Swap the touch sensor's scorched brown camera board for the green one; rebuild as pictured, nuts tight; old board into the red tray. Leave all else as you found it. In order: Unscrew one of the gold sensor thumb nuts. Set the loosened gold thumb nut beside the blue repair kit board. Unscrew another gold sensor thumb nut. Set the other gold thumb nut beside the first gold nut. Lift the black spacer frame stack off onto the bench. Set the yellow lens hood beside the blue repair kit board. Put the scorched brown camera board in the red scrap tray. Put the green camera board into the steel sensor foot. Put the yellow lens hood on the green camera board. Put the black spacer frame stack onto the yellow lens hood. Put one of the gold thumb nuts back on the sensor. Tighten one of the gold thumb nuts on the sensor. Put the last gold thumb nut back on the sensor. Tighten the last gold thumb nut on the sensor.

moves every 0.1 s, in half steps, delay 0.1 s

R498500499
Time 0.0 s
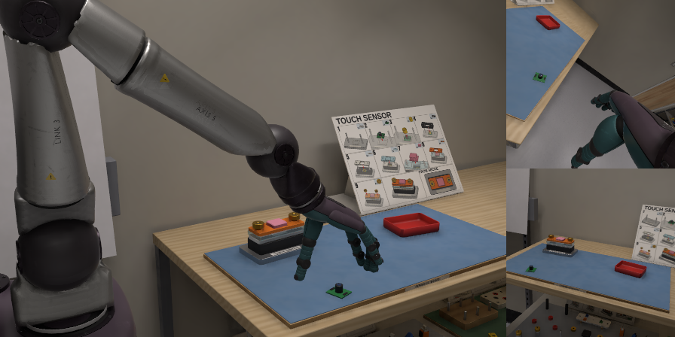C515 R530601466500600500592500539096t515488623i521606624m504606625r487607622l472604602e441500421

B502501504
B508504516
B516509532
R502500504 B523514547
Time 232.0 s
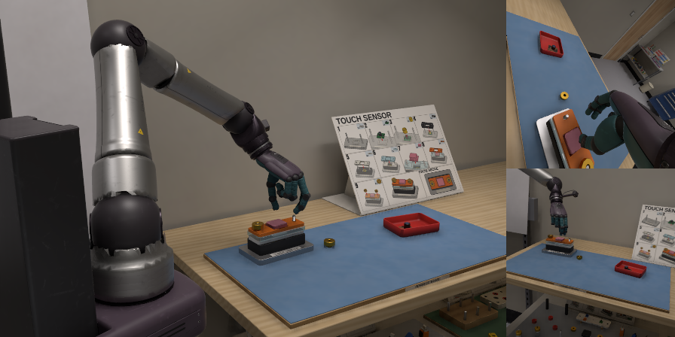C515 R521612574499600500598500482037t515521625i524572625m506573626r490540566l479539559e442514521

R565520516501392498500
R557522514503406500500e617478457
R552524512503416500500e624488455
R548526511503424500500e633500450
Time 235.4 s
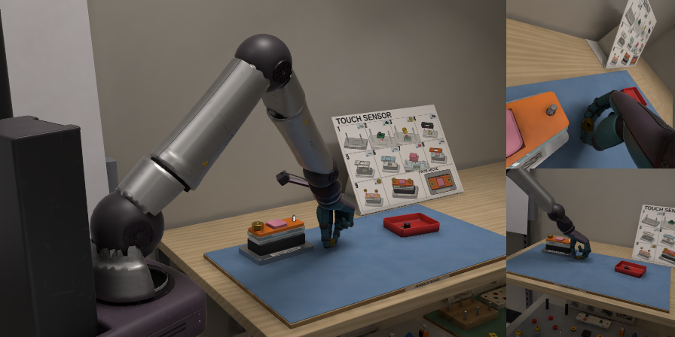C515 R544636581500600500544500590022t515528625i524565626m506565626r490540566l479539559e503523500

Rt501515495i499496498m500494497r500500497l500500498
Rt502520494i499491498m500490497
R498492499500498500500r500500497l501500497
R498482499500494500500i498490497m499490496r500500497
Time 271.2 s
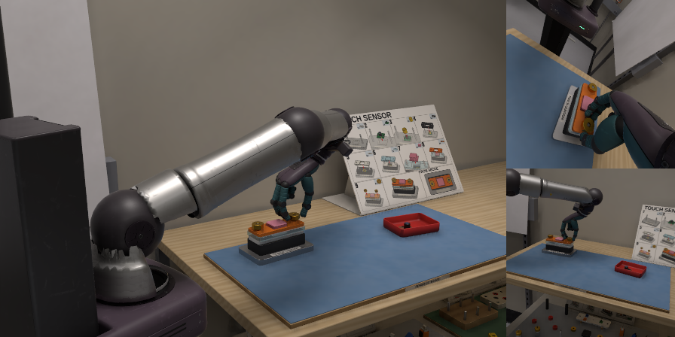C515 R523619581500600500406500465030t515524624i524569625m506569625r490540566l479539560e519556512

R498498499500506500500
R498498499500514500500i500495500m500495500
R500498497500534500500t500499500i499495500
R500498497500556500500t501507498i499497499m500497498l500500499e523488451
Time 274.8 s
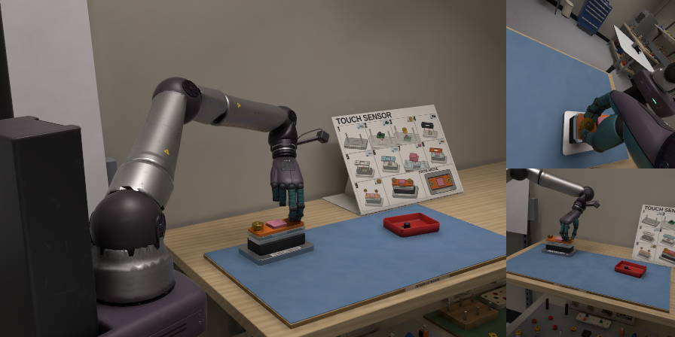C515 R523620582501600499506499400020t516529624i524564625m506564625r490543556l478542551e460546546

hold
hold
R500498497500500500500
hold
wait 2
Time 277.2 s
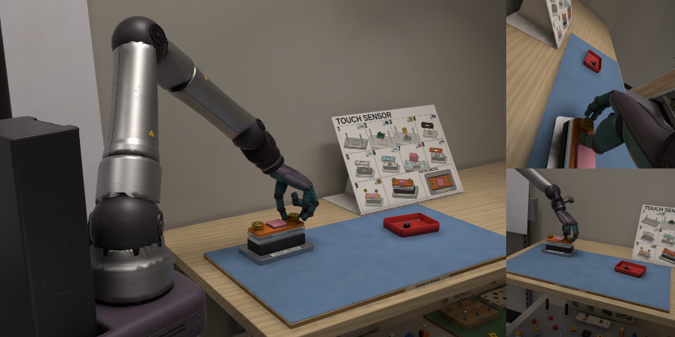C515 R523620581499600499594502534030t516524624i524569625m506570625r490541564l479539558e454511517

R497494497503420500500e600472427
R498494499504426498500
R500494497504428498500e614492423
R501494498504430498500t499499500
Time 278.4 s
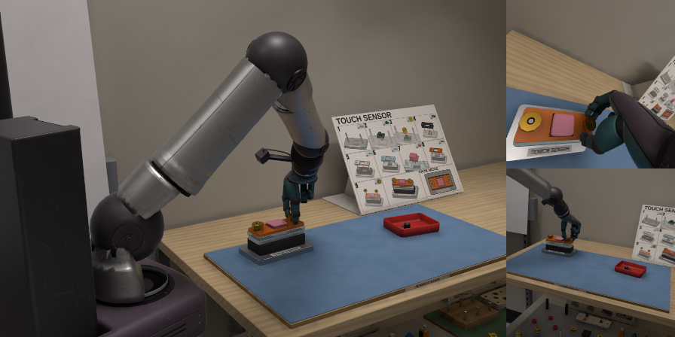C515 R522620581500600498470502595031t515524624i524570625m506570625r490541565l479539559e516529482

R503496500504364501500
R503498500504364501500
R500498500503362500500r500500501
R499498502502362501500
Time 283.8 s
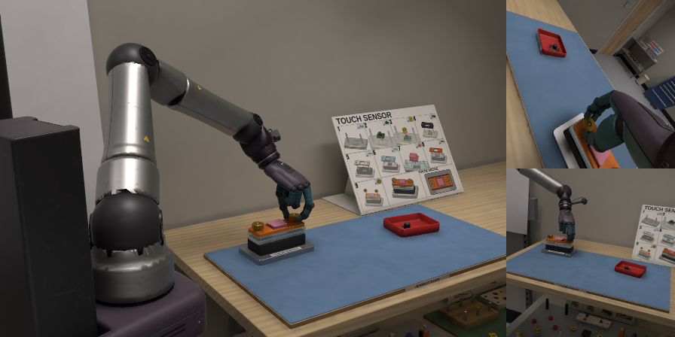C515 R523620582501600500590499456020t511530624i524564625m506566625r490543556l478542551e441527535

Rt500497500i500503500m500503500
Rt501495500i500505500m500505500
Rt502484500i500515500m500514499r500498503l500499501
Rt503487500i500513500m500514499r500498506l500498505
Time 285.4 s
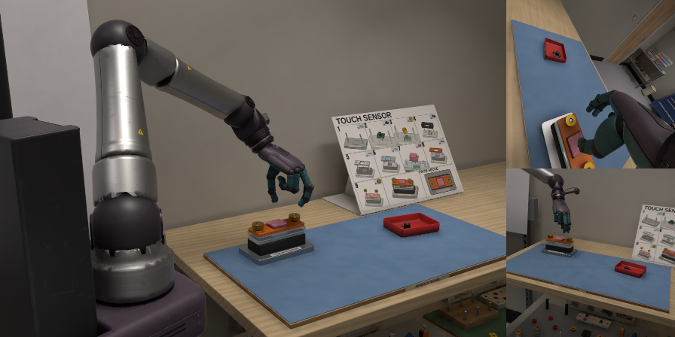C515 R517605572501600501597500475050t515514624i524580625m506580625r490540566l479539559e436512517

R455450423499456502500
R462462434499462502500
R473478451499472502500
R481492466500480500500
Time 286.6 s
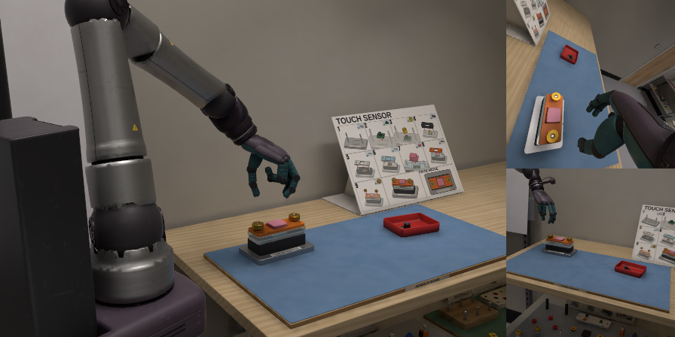C515 R509598558500600500600500504050t515514624i524580625m506580625r490540566l479539559e437500492

hold
hold
hold
hold
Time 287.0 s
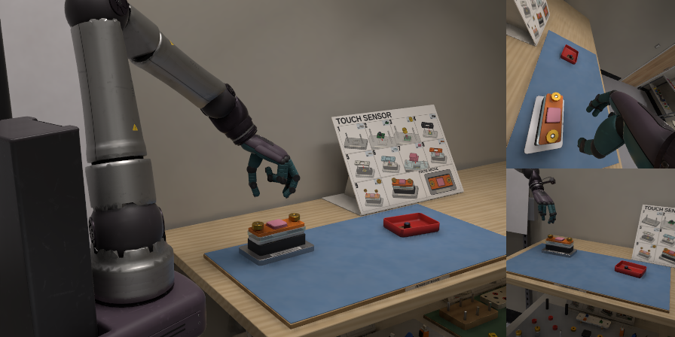C515 R509598558500600500600500504050t515514624i524580625m506580625r490540566l479539559e437500492

done
